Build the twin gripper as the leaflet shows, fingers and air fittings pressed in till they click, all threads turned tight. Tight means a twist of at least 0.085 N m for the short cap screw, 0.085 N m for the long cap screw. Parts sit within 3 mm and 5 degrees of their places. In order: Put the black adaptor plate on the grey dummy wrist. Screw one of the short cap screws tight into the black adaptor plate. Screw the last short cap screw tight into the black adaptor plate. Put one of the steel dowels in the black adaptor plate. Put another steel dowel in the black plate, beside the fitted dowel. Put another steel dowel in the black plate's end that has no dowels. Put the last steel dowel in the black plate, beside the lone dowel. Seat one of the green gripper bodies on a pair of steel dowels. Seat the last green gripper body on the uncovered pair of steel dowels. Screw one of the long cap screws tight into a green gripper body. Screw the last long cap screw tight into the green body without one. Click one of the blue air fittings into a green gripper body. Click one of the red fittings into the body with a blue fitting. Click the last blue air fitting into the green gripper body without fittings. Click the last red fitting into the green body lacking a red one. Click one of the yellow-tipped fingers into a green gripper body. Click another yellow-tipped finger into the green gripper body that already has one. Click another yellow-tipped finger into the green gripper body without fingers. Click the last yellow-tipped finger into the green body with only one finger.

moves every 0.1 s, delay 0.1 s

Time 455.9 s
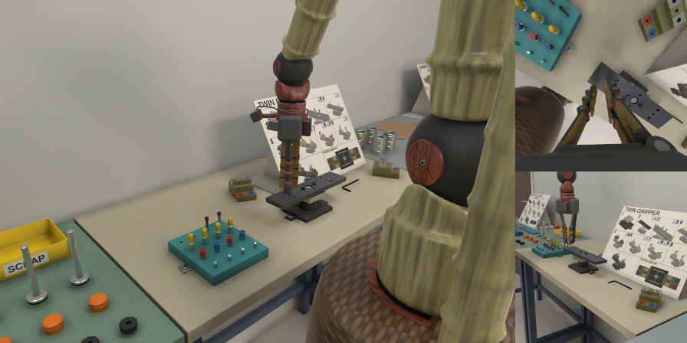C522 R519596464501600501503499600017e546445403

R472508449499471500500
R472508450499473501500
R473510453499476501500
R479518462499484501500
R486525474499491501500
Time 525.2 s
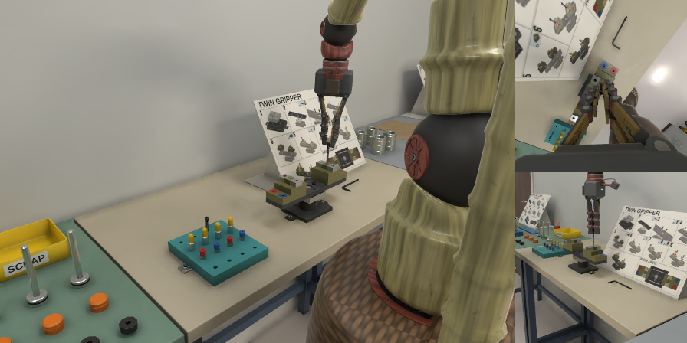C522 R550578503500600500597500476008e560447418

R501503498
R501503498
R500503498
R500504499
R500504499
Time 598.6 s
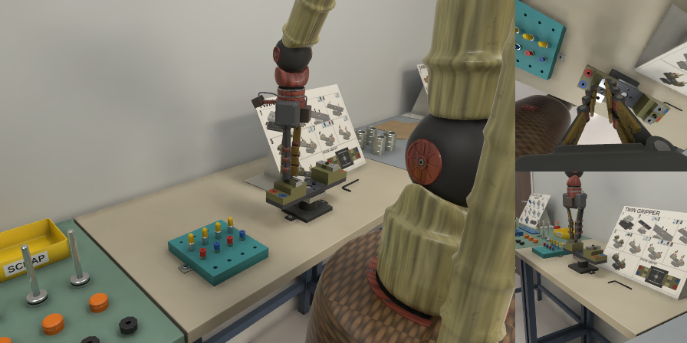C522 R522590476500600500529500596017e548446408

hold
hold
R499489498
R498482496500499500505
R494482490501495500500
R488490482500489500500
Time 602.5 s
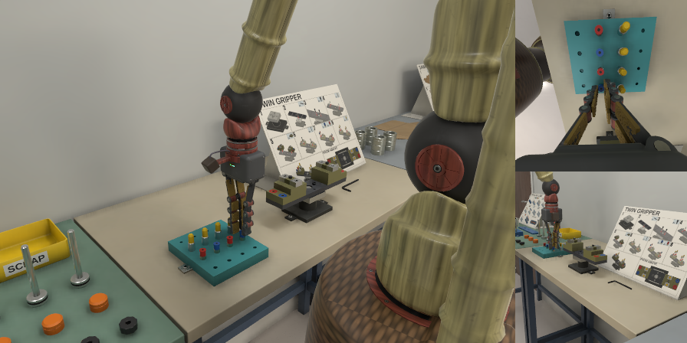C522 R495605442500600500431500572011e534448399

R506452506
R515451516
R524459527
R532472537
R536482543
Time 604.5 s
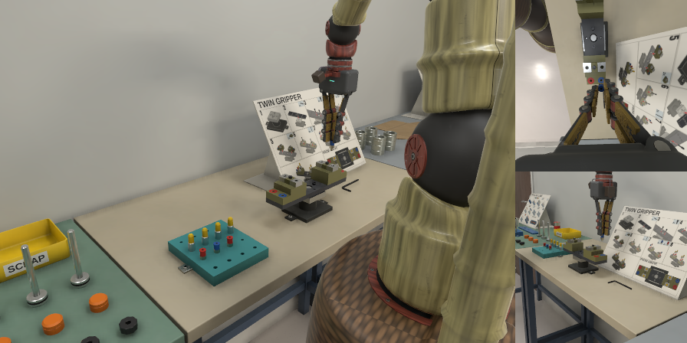C522 R555581513500600499431500572011e561453427

R501522498
R500512498
hold
R500499499
hold
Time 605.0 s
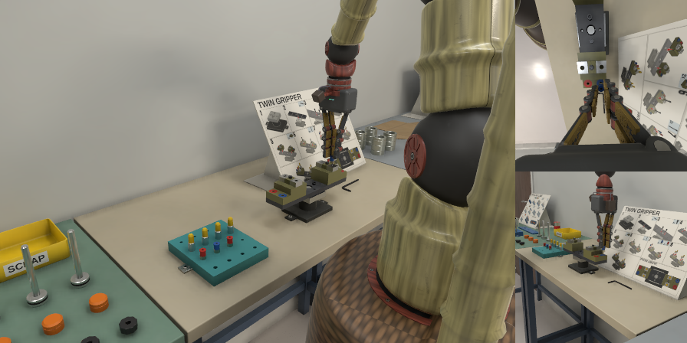C522 R556589513500600500431500572011e561455430

hold
hold
hold
R500498497
hold
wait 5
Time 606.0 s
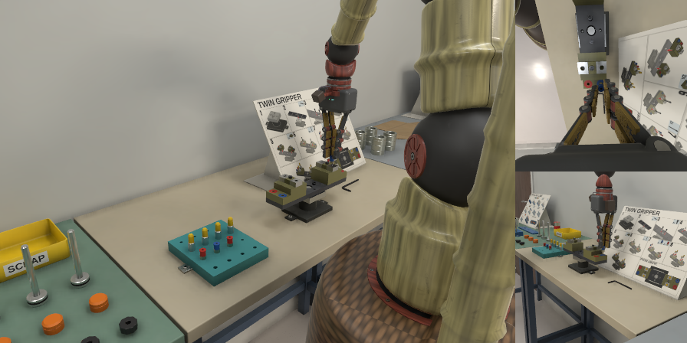C522 R556589512500600500431500572011e561455430

R500499498
R500500498
R500502498
R500503499
R500503499
R500502499
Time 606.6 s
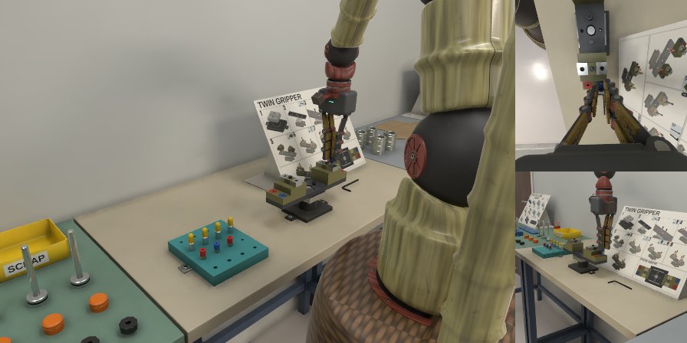C522 R556591512500600500431500572011e561456431

R500503498
R500504499
R500503499
hold
hold
R500503499
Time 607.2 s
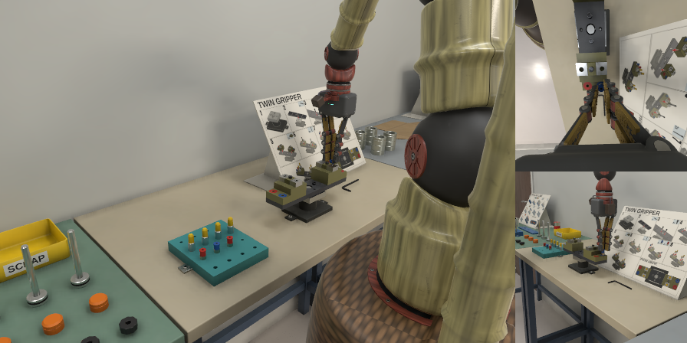C522 R556593512500600500431500572011e561457432

R500506499
R500510499
R500512499
R500513498
hold
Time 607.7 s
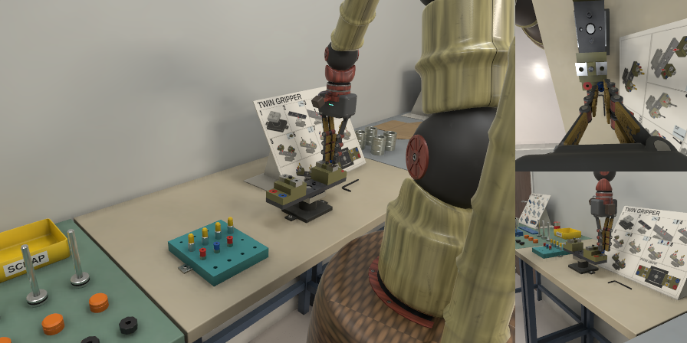C522 R556593512500600500431500572011e561458433

hold
R500508498
R500505498
R500503498
R500501498
R500499498
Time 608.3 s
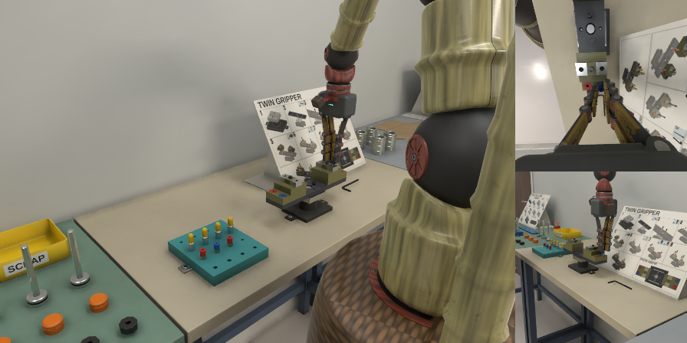C522 R556593512500600500431500572011e561457432

R500498498500500500510
R500498498500500500508
hold
hold
hold
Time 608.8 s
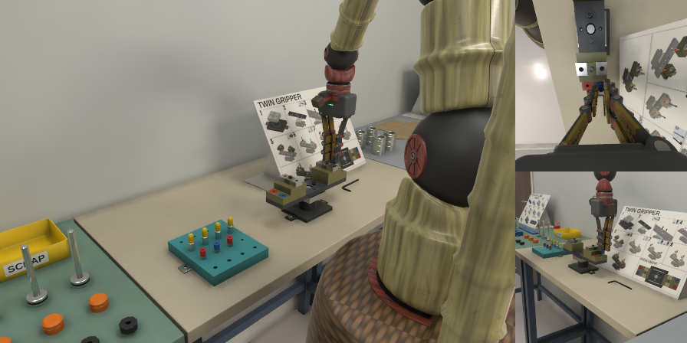C522 R556593512500600500431500572011e561457432

hold
hold
hold
hold
R500489498
R498479497500500500503
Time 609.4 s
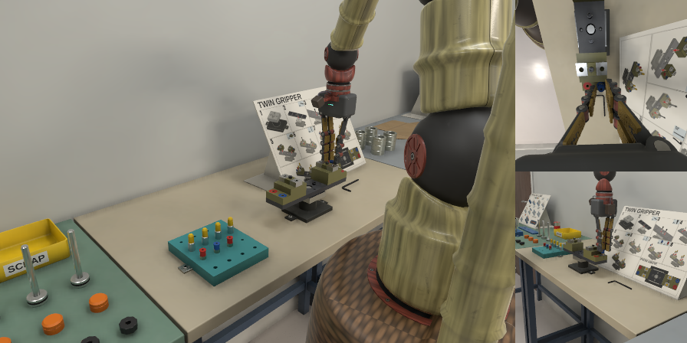C522 R556593512500600499431501572019e561456431

R493468492
R487466483
R477475472
R469489462500500500500
R464500457
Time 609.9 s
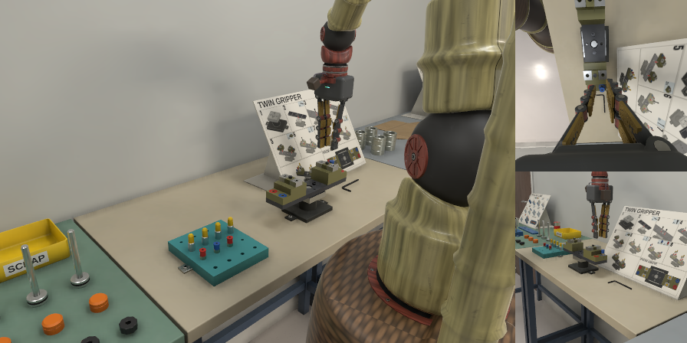C522 R546580502500600500431500572022e558447418

R463504457
R463506456
R464507456
R464507456
R463506455
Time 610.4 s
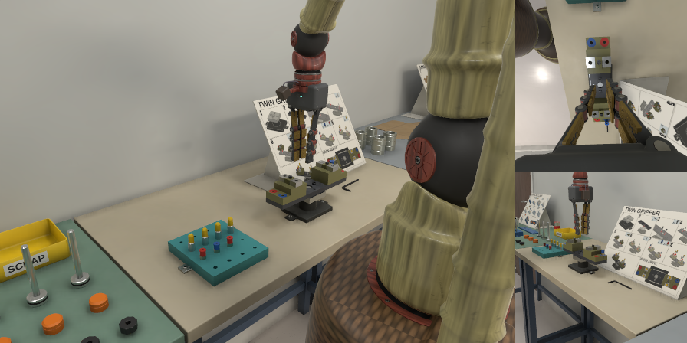C522 R529583481501600501431500572022e551443406

R462506455
R463506456
R463507456
R463506456
R463507456
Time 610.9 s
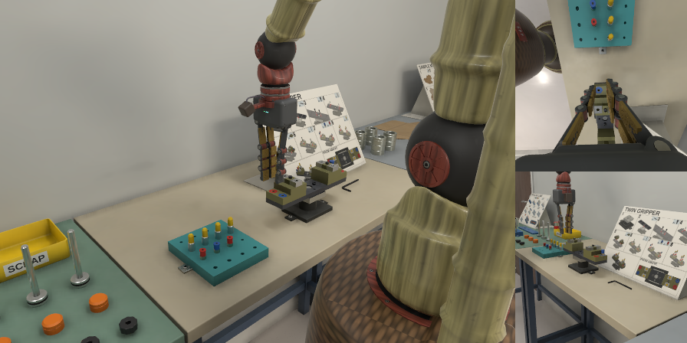C522 R509587458502600501431501572022e545442396

R463508456499500502500
R465516459
R470525464
R479534475
R488536486
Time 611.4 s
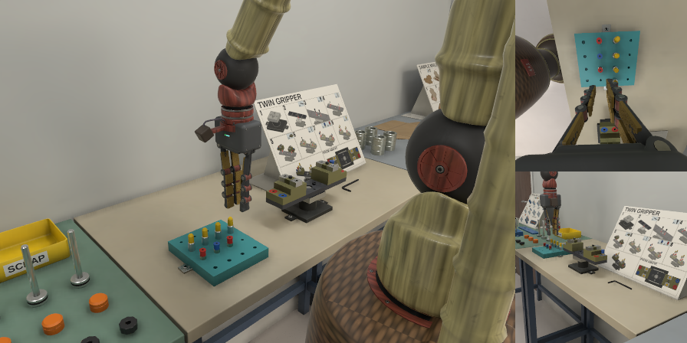C522 R491596438501600501431500572022e535445393

R496532494
R500524499
R501512501
R502504500
hold
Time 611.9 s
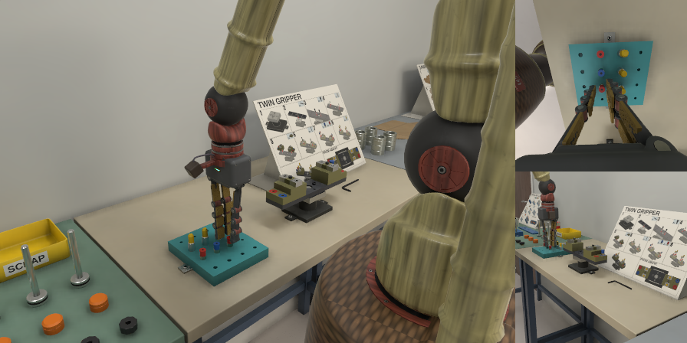C522 R489609436500600500431500572022e529450398

hold
hold
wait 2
R501499501
R502499501
hold
